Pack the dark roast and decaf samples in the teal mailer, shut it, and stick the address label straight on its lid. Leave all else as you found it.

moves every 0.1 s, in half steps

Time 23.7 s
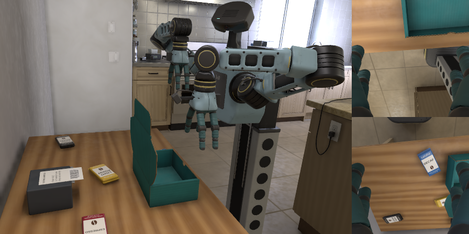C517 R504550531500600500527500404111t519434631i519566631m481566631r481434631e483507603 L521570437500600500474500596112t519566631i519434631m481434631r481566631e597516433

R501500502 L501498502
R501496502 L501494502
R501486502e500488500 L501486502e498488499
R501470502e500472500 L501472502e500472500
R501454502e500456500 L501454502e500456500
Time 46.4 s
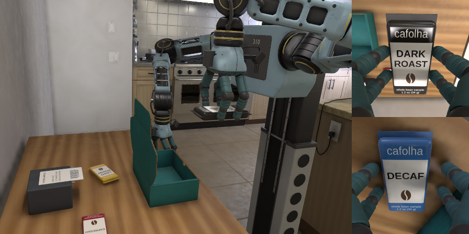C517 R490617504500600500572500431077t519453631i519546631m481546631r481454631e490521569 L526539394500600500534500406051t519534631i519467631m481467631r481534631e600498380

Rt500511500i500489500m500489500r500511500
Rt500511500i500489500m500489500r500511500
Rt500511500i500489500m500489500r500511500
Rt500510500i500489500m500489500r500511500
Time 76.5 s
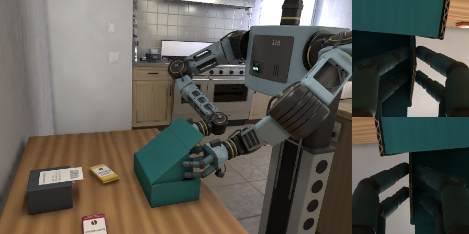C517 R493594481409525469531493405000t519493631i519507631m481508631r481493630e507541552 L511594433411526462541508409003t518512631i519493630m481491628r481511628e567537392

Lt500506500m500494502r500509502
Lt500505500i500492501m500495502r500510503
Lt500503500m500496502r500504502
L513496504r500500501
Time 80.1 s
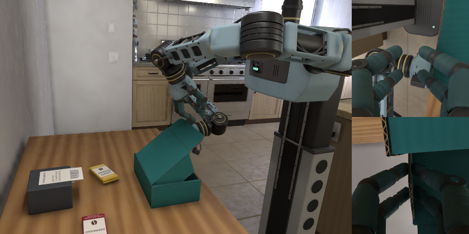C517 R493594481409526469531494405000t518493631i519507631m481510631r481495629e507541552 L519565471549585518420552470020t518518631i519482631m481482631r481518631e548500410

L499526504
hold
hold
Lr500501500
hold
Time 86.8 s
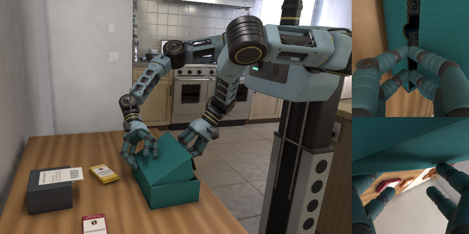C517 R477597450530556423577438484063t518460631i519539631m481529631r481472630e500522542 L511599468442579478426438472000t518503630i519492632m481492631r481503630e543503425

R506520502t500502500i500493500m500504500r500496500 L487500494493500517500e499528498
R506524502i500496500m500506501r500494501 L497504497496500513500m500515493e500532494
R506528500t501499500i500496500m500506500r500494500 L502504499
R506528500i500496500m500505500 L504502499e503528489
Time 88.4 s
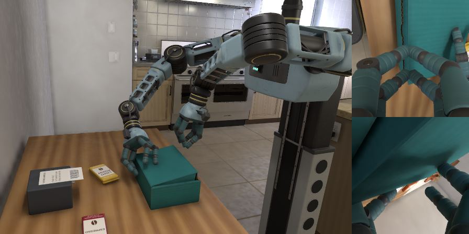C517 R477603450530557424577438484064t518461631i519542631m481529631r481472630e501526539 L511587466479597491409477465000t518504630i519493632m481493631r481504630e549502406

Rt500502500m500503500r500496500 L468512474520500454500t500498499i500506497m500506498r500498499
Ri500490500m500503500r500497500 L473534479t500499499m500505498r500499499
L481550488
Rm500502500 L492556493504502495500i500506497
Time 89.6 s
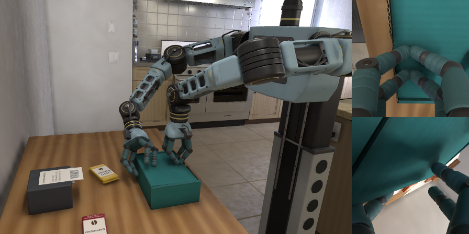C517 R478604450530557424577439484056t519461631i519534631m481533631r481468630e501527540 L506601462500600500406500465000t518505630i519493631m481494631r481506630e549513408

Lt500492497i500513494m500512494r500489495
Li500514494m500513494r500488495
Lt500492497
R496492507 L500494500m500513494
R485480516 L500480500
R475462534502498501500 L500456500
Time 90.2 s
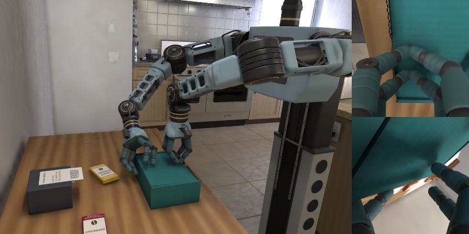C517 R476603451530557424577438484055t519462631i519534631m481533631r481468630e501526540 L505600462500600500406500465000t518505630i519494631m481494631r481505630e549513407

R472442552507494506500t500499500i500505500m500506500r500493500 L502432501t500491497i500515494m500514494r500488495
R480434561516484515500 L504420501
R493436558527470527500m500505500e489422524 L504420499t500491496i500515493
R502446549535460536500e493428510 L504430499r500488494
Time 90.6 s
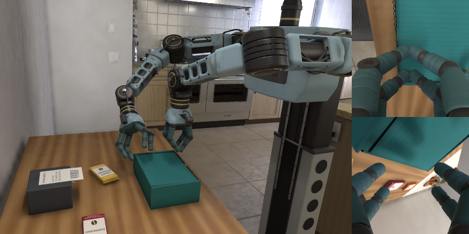C517 R473593460531566432584447486060t519461631i519538631m481538631r481462630e499516546 L505588462500600500406500465000t518504631i519493632m481494631r481505631e550508405

R509454540542452542500e497432497 L504442499t500492496i500514493m500513494r500489495
R510460535545450545500e500436492 L502462499t500496498i500509496m500508496r500494497
R514460531545450545500e501436482 Lt500498499i500506497m500505498r500497498
R514462531545450545500e503444482
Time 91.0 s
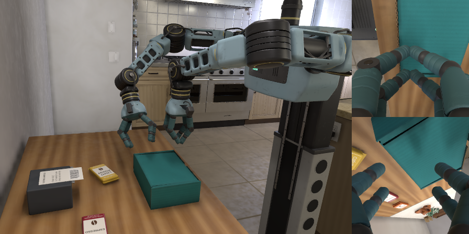C517 R474588466529584454594467498061t519461631i519538631m481539631r481461630e499506546 L506582462500600500406500465000t518505631i519493632m481494631r481506631e550504404

R516462530545450545500e506442475 Li500505497r500497498
R514462531545450545500e508446475 Lm500505497
R516464530545450545500e511442470 Lt500498498
R515466527542454542500e511452472
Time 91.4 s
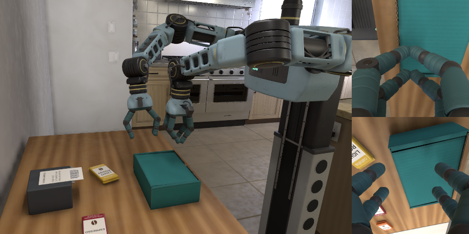C517 R476583472515597481597488519061t519461631i519538631m481539631r481461630e500496543 L506582462500600500406500465000t518505631i519493631m481494631r481507630e550504404

R513472525537460536500e509464476 Lm500504498
R509480517525472526500e505482483
R505488510e502494492
R503494505507494506500
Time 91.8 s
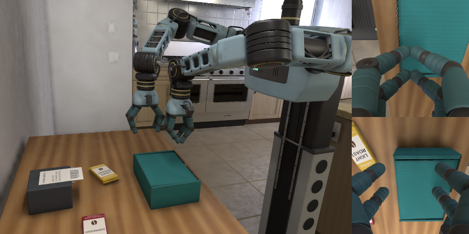C517 R477579475501600499594500535061t519461631i519538631m481539631r481461630e501491541 L506582462500600500406500465000t518506630i519493631m481494631r481506630e550504404

Li500504498
R502498501502500501500 Lt500498499m500504498r500497499
hold
B502498500
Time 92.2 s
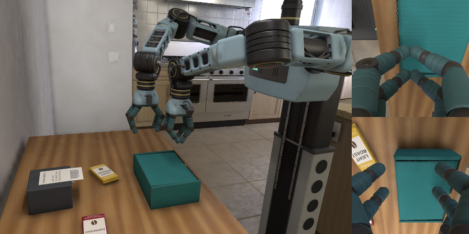C517 R477579475500600500593500536061t519461631i519538631m481539631r481461630e501491541 L506582462500600500406500465000t518506630i519493631m481494631r481507630e550504404

B509491499
B520481499
B529473498
B531471498
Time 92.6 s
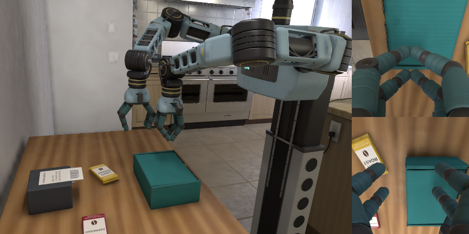C517 R469578478499600500593500536061t519461631i519538631m481539631r481461630e492492544 L498582465499600501406500465000t518506630i519493631m481494631r481507630e541504408

B525476498
B513487499
hold
hold
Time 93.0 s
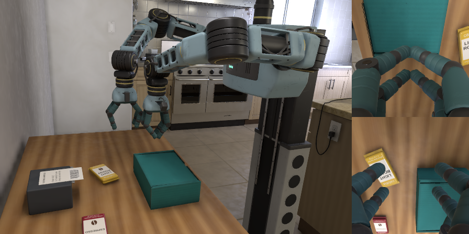C517 R459579484500600500594500535061t519461631i519538631m481539631r481461630e484491549 L488582470500600500406500465000t518506630i519493631m481494631r481507630e532503411

hold
hold
hold
Lt500499499m500503498
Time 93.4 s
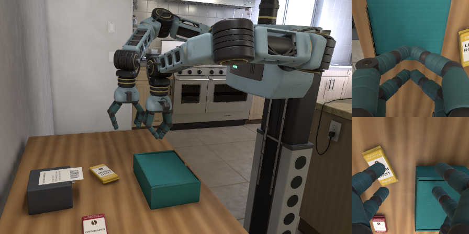C517 R460579483500600500594500535061t519461631i519538631m481539631r481461630e484491548 L488582470500600500406500465000t518506630i519493631m481494631r481507630e533504411

hold
Li500503498
Li500503498
hold
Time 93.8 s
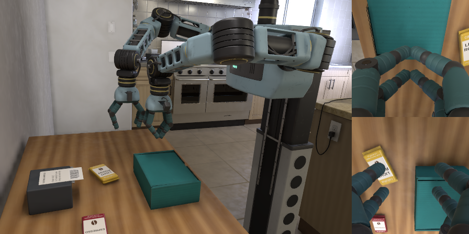C517 R460579483500600500594500535061t519461631i519538631m481539631r481461630e484491548 L489582470500600500406500465000t518507630i519493630m481493630r481506630e533504411

hold
hold
hold
L488504486494500513500t501500500i500502499m500502499r500499499
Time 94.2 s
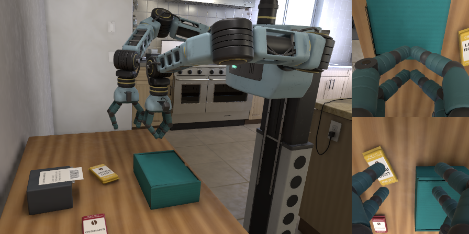C517 R460579483500600500594500535061t519461631i519538631m481539631r481461630e484491548 L488582470500600500406500465000t518506630i519493630m481493630r481506630e533504411

L469508470489498528500t500509502i500492501m500492501r500508501
L446516450481498549500t500520501i500480501m500481501r500519501
L427522436475498563500t500523501i500477501m500478501r500522501
L416526426472498573500t500516500
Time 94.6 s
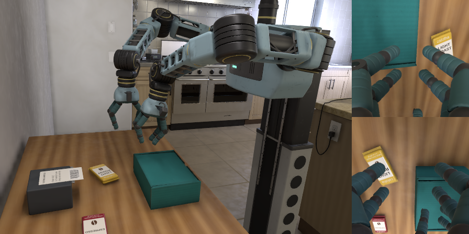C517 R460579483500600500594500535061t519461631i519538631m481539631r481461630e484491548 L479585462475596490410473466034t519526631i519476632m481477632r481523632e533502410

L409528422470498579500t500507500i500491500
L407530420469498581500
L407530420469498581500m500499500r500501500
Re499506498 L410530423470498579500t500499500i500501500e496570507
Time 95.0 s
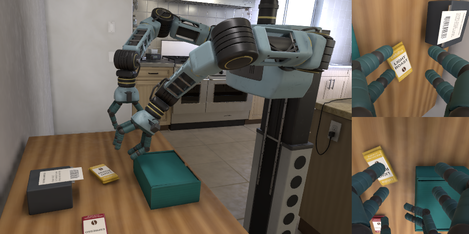C517 R460579483500600500594500535061t519461631i519538631m481539631r481461630e484491548 L465589450443579476427438471043t519530631i519470632m481471631r481529631e533505410

L413528428471500575500m500501500e500596506
L428524441476500566500r500499500e508600502
L445520452480500552500t500499500
L469512470488500534500
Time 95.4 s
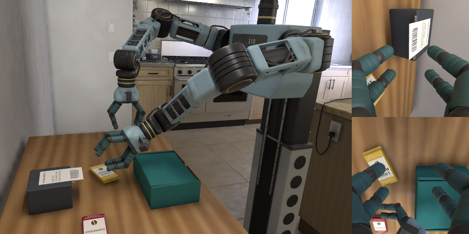C517 R460579483500600500594500535061t519461631i519538631m481539631r481461630e484491548 L451593439419547466456412482041t519529631i519471632m481471631r481529631e534518411

hold
hold
hold
hold
hold
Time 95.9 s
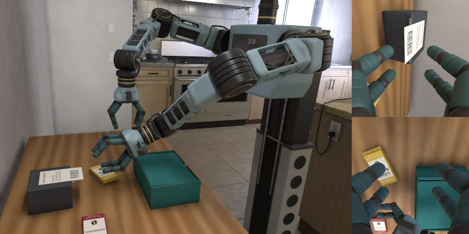C517 R460579483500600500594500535061t519461631i519538631m481539631r481461630e484491548 L450593438416542466461409484041t519528631i519471632m481471631r481529631e534521411

hold
hold
L502496501
hold
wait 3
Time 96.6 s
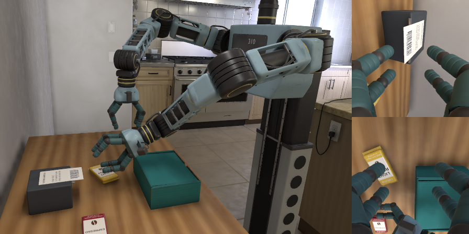C517 R460579483500600500594500535061t519461631i519538631m481539631r481461630e484491548 L450593438416542466461409484041t519528631i519471632m481471631r481529631e534521411

L489514497t500494500i500506500m500506500r500494500e502526507
L476528491e505540510
L462542487t500494500i500506500m500506500r500494500e504552522
L457546483t500494500i500506500m500506500r500494500e499548531
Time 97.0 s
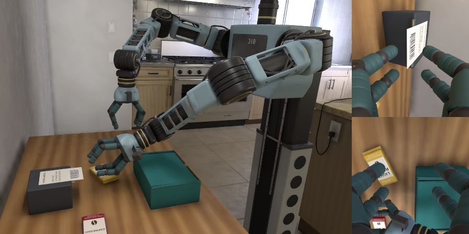C517 R460579483500600500594500535061t519461631i519538631m481539631r481461630e484491548 L445597436416542465461409484029t519522631i519477632m481477631r481523631e534526412

L455540482t500494500i500506500m500506500r500494500
L455528482t500494500i500506500m500506500r500494500
L457514483t500494500i500506500m500506500r500494500
L461504484t500494500i500506500m500506500r500494500
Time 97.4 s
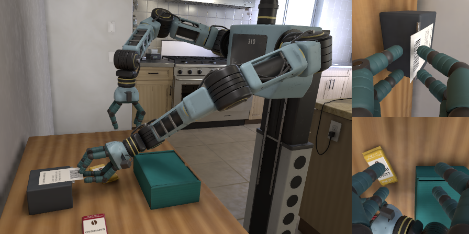C517 R460579483500600500594500535061t519461631i519538631m481539631r481461630e484491548 L439602434416542465461409484017t519516631i519483632m481483631r481517631e534531417

L474500490t500494500i500506500m500506500r500494500
Lt500494500i500506500m500506500r500494500
Lt500494500i500506500m500506500r500494500
Lt500494500i500506500m500506500r500494500
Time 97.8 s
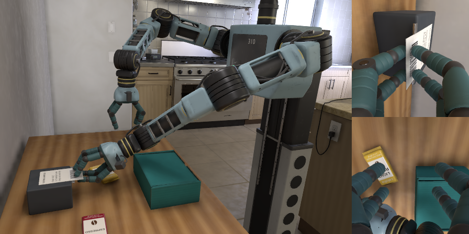C517 R460579483500600500594500535061t519461631i519538631m481539631r481461630e484491548 L435602432416542465461409484002t519508632i519490632m481490632r481510631e533532420

L502498499i500506500m500506500r500494500
Lt500497498i500504498m500504498r500496498
Lt500494497i500508496m500508496r500492496
L502496499t500491495i500512493m500512493r500488493
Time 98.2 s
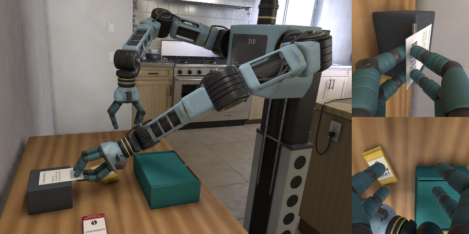C517 R460579483500600500594500535061t519461631i519538631m481539631r481461630e484491548 L435602432416542465461409484000t519507631i519493631m481493631r481507631e533532420

L506484502
L510466503
L515444505
L521426506
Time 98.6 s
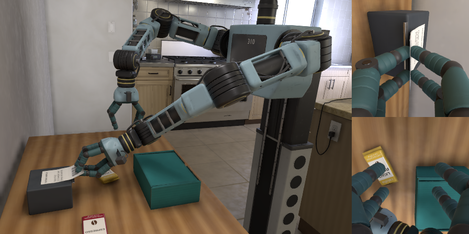C517 R460579483500600500594500535061t519461631i519538631m481539631r481461630e484491548 L436597432416542465461409484000t519506631i519494630m481494630r481506630e533529417

L521412506i500509496
L520408508e502438465
L519418508
L515432507
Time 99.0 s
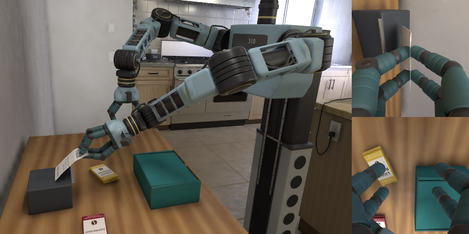C517 R460579483500600500594500535061t519461631i519538631m481539631r481461630e484491548 L439584434416542466461409484000t519506631i519494630m481494630r481506630e534520411

L511456503
hold
hold
hold
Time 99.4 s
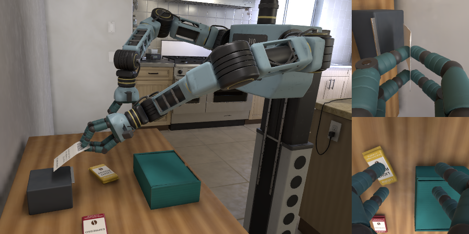C517 R460579483500600500594500535061t519461631i519538631m481539631r481461630e484491548 L440580434416542466461409484000t519506631i519494630m481494630r481506630e534516409

hold
B499501500
B493507500
B483518501
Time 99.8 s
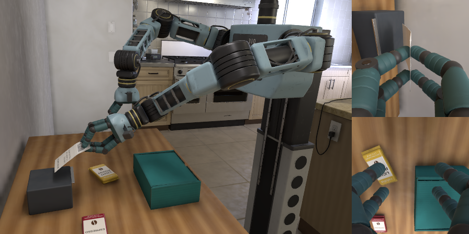C517 R461580483500600500594500535061t519461631i519538631m481539631r481461630e485491548 L441580434416543465461410484000t519506631i519494630m481494630r481506630e536516408

B473528502
B469531502
Lm500509496 B473527502
B484517501
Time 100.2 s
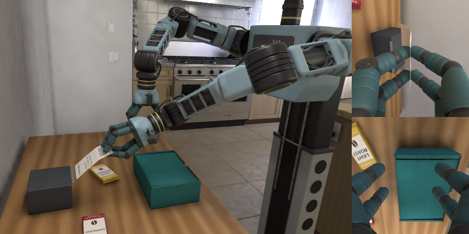C517 R479578474499600500593501536061t519461631i519538631m481539631r481461630e500491541 L459579425416542465462409483000t519506631i519494630m481494630r481506630e551516401

hold
hold
hold
hold
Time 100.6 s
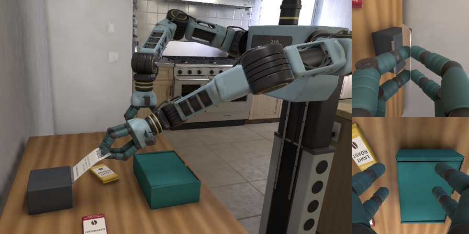C517 R476580475501600500593499536061t519461631i519538631m481539631r481461630e501492540 L456580426417543465460410484000t519506631i519494630m481494630r481506630e552517401

hold
hold
hold
hold
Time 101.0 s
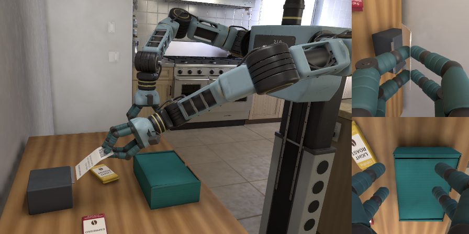C517 R478579474500600500593500536061t519461631i519538631m481539631r481461630e501491540 L458579425416542465461409483000t519506631i519494630m481494630r481506630e552516401

hold
hold
hold
hold
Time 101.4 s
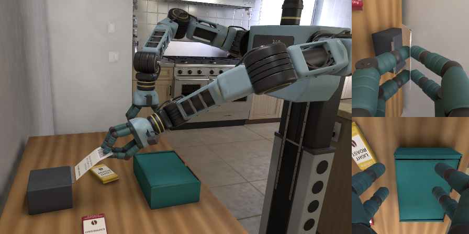C517 R477579474500600500593500536061t519461631i519538631m481539631r481461630e501491540 L458580425416542465461409484000t519506631i519494630m481494630r481506630e552516401

hold
R502504499t500505500i500495500m500495500r500506500 L519500512
R504508495 L539500524500502500500
R506510493t500505500i500495500m500495500 L567500541
